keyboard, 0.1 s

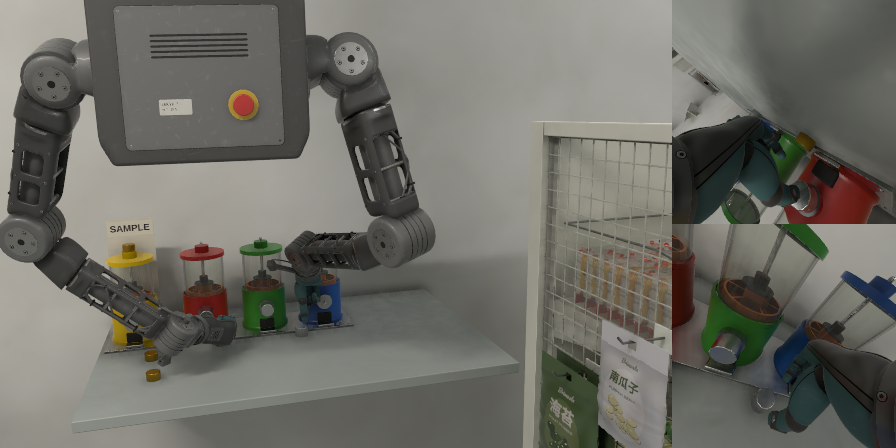R -96 515 1483, -1 100 0, 5 0 100, 30, tips 15 16 124, 15 77 125, 6 44 74, -10 40 66. L -313 512 1428, -21 -2 98, -89 -42 -19, 27, tips 15 -18 124, 15 -76 126, 7 -44 74, -10 -40 66. Base. Camera 572, -1 19 98, 100 3 0

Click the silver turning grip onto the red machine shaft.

L> a1 w2 x1
